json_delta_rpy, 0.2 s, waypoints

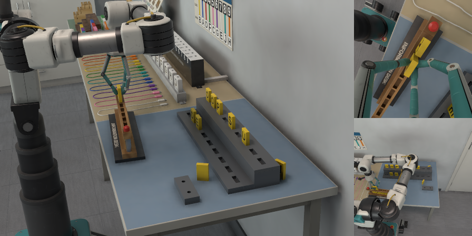R 336 56 143, -6 1 -100, 100 -7 -6, 8, tips 0 -13 199, 6 7 197, -6 7 197. Base. Camera 140 -1666 813, 21 89 -42, 97 -25 -6

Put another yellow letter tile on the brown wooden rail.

{"arm": {"position": {"x": 0.2, "y": 0.1, "z": -6.8}, "grip": 0.00, "thumb": {"thumb_x": 0.0, "thumb_y": 12.2, "thumb_z": -4.1}, "index": {"index_x": -7.0, "index_y": -9.9, "index_z": -4.0}, "middle": {"middle_x": 6.1, "middle_y": -8.8, "middle_z": -3.2}}, "base": {"forward": -0.1, "left": 0.0, "turn_left": 0.0}}
